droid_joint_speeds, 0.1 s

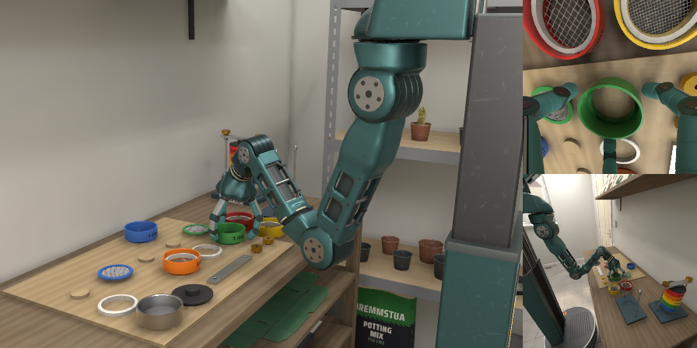R joints 15 13 124 -12 -90 -160, 480 -122 36, 17 1 -98, -78 61 -13, 91, tips 0 -54 152, 47 27 153, -47 27 153. Torso joints 637. Base. Camera -184 979 509, 45 -86 -25, -88 -47 2

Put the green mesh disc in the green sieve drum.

[-0.01, 0.09, 0.05, 0.00, -0.14, -0.03, 0.37, 0.000, 0.000, 0.000, 0.000, 0.000, 0.000, 0.000, 0.000, 0.000, 0.000, 0.000, 0.000, 0.00]
